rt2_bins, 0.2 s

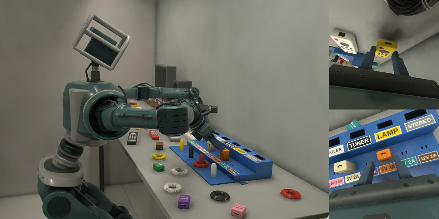R 471 -254 79, 68 -6 -73, -9 -100 0, 48. L 637 209 38, 7 -65 -76, 99 11 0, 39. Base. Camera -131 -1352 463, 32 93 -19, 95 -32 2

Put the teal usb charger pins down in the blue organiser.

0 141 137 143 129 136 102 144 124 129 136 150 129 107 186 128 128 128
